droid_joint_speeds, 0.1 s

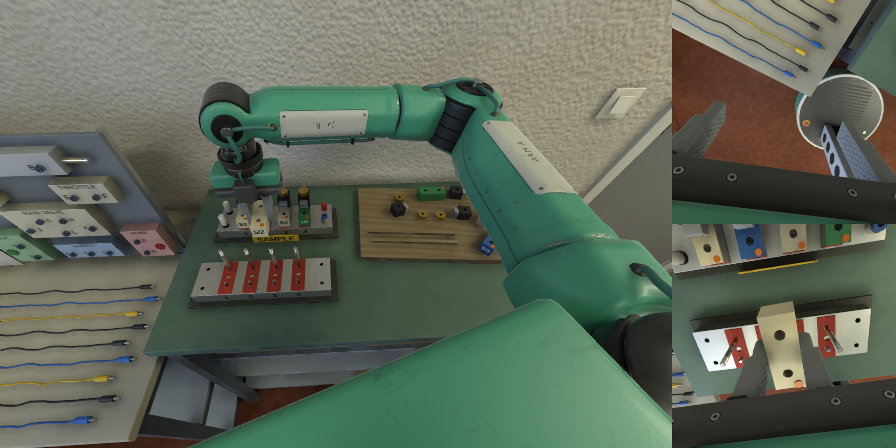R joints 92 20 -85 103 -86 95 -82, 520 -5 170, 0 0 -100, -26 -97 0, 29. L joints 7 100 16 123 111 -104 36, 383 449 289, 0 0 -100, 0 -100 0, 110. Torso joints 618. Base. Head -20 49. Camera 128 -25 556, 62 -23 -75, -34 -94 0

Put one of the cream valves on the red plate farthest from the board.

[-0.02, -0.55, -0.02, -0.22, -0.03, -0.06, 0.43, 1.00, -0.01, 0.02, 0.01, 0.00, 0.01, 0.01, 0.00, 0.00, 0.000, 0.000, 0.000, 0.00, 0.00, 0.00]
